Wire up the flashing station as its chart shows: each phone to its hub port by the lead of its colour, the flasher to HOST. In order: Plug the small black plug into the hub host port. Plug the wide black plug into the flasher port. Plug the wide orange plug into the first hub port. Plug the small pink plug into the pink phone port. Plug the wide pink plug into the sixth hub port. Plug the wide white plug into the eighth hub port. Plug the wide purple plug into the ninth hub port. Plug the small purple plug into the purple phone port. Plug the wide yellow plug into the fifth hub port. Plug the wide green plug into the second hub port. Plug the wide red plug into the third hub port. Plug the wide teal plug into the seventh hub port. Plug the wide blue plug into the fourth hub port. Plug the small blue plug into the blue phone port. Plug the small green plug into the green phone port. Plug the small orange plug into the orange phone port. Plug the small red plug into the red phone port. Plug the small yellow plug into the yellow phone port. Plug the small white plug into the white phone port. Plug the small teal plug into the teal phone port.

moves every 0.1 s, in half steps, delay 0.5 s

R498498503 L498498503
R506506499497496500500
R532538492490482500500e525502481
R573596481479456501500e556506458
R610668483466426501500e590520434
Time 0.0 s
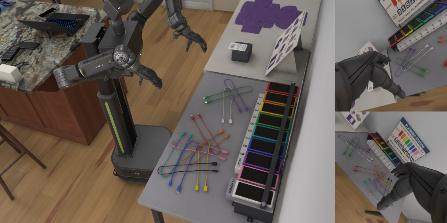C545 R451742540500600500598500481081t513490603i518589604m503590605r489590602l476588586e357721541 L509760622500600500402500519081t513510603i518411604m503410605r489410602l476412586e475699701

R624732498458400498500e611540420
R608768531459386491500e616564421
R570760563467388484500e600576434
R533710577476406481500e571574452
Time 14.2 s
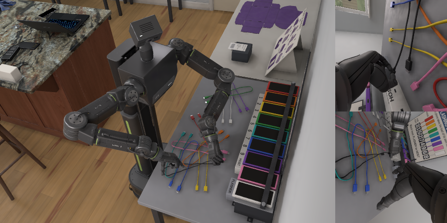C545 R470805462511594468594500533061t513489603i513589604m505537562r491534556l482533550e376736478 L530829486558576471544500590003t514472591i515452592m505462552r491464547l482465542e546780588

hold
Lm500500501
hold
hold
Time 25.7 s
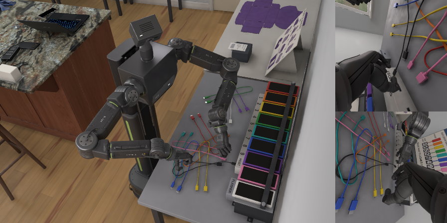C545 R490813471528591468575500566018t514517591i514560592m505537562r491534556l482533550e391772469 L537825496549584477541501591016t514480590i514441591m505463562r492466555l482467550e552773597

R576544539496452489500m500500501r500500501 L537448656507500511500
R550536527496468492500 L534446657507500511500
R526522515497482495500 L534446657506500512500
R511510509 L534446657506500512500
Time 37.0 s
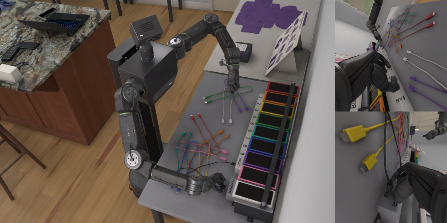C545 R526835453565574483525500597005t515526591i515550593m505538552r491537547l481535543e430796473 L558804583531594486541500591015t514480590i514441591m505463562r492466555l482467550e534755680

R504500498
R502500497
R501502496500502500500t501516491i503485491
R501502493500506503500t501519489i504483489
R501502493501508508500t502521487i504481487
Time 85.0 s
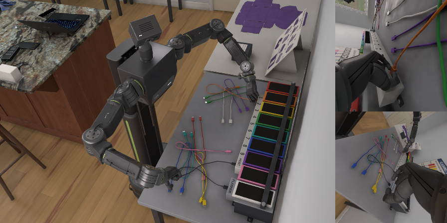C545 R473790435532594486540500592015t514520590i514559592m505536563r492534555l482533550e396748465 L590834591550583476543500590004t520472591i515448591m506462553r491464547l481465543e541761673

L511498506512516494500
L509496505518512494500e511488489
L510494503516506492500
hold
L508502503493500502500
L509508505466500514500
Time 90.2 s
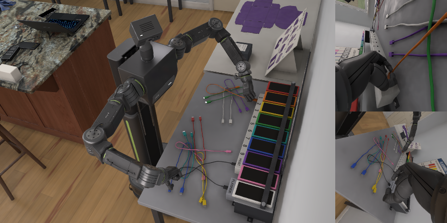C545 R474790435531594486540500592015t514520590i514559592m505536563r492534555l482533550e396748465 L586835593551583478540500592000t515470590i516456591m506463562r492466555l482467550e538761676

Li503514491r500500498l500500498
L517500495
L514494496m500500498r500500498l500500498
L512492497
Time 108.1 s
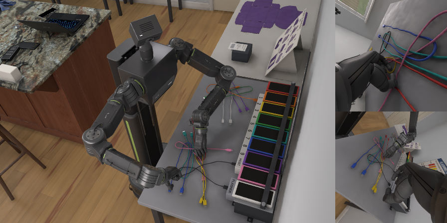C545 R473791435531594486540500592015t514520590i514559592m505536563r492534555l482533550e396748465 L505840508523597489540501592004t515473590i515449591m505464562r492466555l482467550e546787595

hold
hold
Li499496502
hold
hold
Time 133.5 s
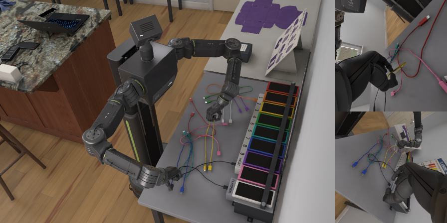C545 R474791435531594486540500592015t514520590i514559592m505536563r492534555l482533550e396748465 L524818540503593463600500508000t515471591i516458592m505463563r492466556l482467550e558767628

Lt504477482i506521480m500500497
Lt504475480i506522478r500500497
Lt504477482m500500497l500500498
Li506520480m500500497r500500498
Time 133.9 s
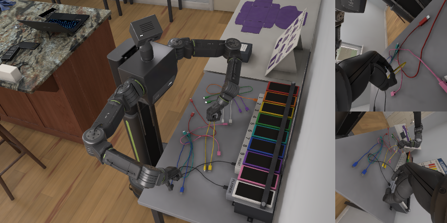C545 R474791435531594486540500592015t514520590i514559592m505536563r492534555l482533550e396748465 L524818540503593463600500508000t514469591i516457592m505463563r492466556l482467550e558767628

Lt505478483r500500498l501500498
Lm500500497r500500498l501499498
Lr500500498
Lt509480485i505517482m500500498r500500498l500500498
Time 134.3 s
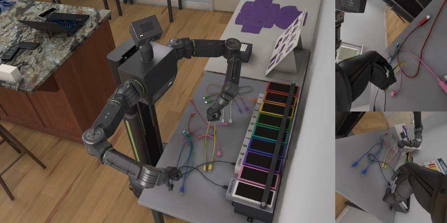C545 R474791435531594486540500592015t514520590i514559592m505536563r492534555l482533550e396748465 L524818540503593463600500508000t514464588i517461590m506463560r492467553l482467548e558767628

L499498504i504516484m500500498r500500498l500500498
L502488514497494500500m500500498
L505474527496488499500r500499499
L505454539493480499500m500499499l500499499
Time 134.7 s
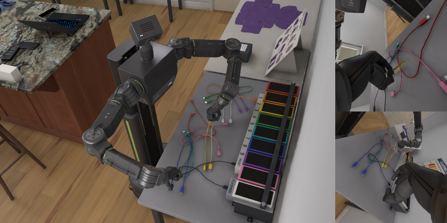C545 R474791435531594486540500592015t514520590i514559592m505536563r492534555l482533550e396748465 L524818540503593463600500508000t510462587i517465588m506463556r492467551l483466546e558767628

L506438548491476498500r500499499
L506426548493478499500
L505418545494482501500r499499499
L503412541497486500500e489458550
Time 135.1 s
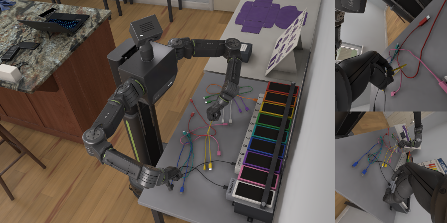C545 R474791435531594486540500592015t514520590i514559592m505536563r492534555l482533550e396748465 L525817541504593462600500509000t510461587i518466587m506463554r492467549l482466544e558766631

L502410537497490500500e489456543
L501406534497492500500r500499499
L501406531497494500500t509482487
L499404530498494499500
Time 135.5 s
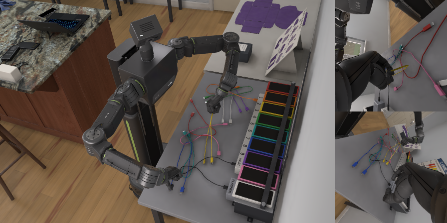C545 R473790435532594486540500592015t514520590i514559592m505536563r492534555l482533550e396748465 L526806548510591459598500522000t510460587i518466587m506462553r492466548l482465543e556761643

L501406528500494500500r500499500
L497406526499494502500
L497408523497494500500
L495408519496492499500e493468512
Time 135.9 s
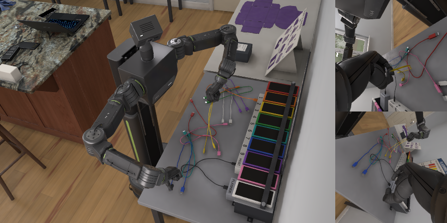C545 R474791435531594486540500592015t514520590i514559592m505536563r492534555l482533550e396749465 L526791554512590458596500528000t510460586i518467587m506462553r491465547l482465543e554754650

L496408518496492499500e493464509
L494408513496490499500
L494410511496490499500
L494410508494490498500
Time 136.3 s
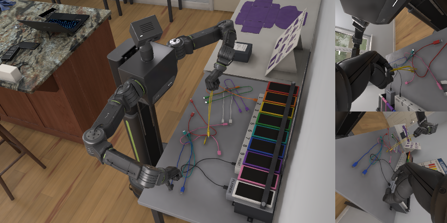C545 R474791435531594486540500592015t514520590i514559592m505536563r492534555l482533550e396749465 L527776558514590458595500532000t510460587i518467587m506462553r492464547l482465543e553749653

L495412509494492498500
L495420509494492498500
L494432508496492499500
L495454506
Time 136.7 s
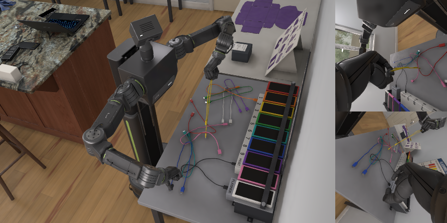C545 R474791435531594486540500592015t514520590i514559592m505536563r492534555l482533550e396748465 L526760561517588456593500536000t510460587i518467587m506462553r492464547l482465543e552743655

hold
hold
hold
hold
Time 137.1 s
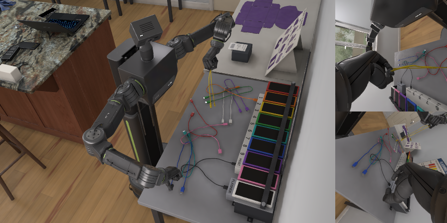C545 R474791435531594486540500592015t514520590i514559592m505536563r492534555l482533550e396748465 L526746561520587455591500541000t510460587i518467587m506462553r492464547l482465543e551739653

hold
hold
hold
hold
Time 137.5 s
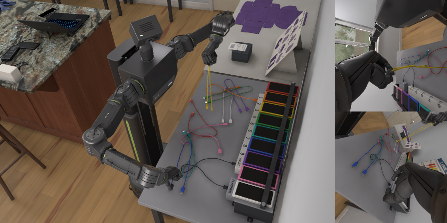C545 R474791435531594486540500592015t514520590i514559592m505536563r492534555l482533550e396748465 L525742562521587455590500543000t510460587i518467587m506462553r492464547l482465543e551738653

hold
hold
hold
hold
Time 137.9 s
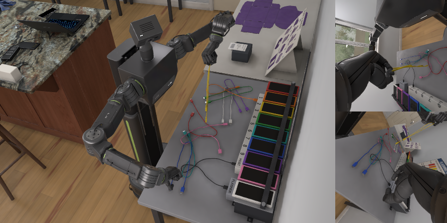C545 R474791435531594486540500592015t514520590i514559592m505536563r492534555l482533550e396748465 L525742562521587455590500543000t510460587i518467587m506462553r492464547l482465543e551738653

hold
hold
hold
hold
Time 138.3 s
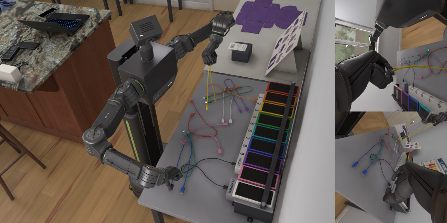C545 R474791435531594486540500592015t514520590i514559592m505536563r492534555l482533550e396748465 L525742562521587455590500543000t510460587i518467587m506462553r492464547l482465543e551738653

hold
hold
hold
hold
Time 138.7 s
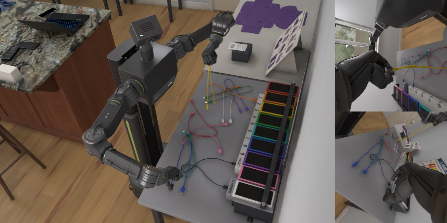C545 R474791435531594486540500592015t514520590i514559592m505536563r492534555l482533550e396748465 L525742562521587455590500543000t510460587i518467587m506462553r492464547l482465543e551738653

hold
hold
hold
hold
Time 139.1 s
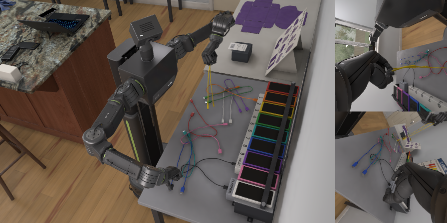C545 R474791435531594486540500592015t514520590i514559592m505536563r492534555l482533550e396748465 L525742562521587455590500543000t510460587i518467587m506462553r492464547l482465543e551738653

hold
hold
hold
hold
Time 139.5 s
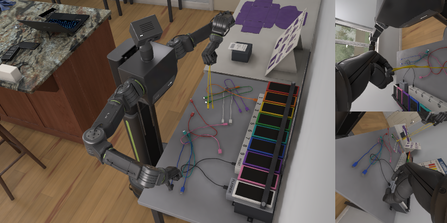C545 R474791435531594486540500592015t514520590i514559592m505536563r492534555l482533550e396748465 L525742562521587455590500543000t510460587i518467587m506462553r492464547l482465543e551738653

hold
hold
hold
hold
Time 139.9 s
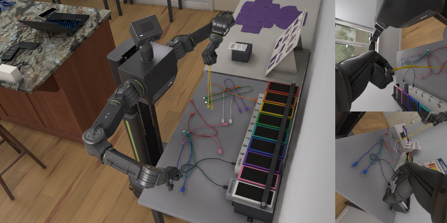C545 R474791435531594486540500592015t514520590i514559592m505536563r492534555l482533550e396748465 L525742562521587455590500543000t510460587i518467587m506462553r492464547l482465543e551738653

hold
hold
hold
hold
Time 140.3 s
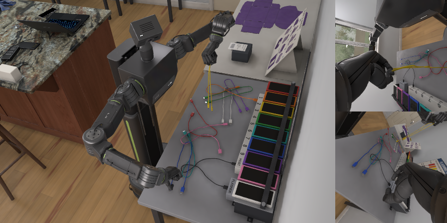C545 R474791435531594486540500592015t514520590i514559592m505536563r492534555l482533550e396748465 L525742562521587455590500543000t510460587i518467587m506462553r492464547l482465543e551738653

hold
hold
hold
hold
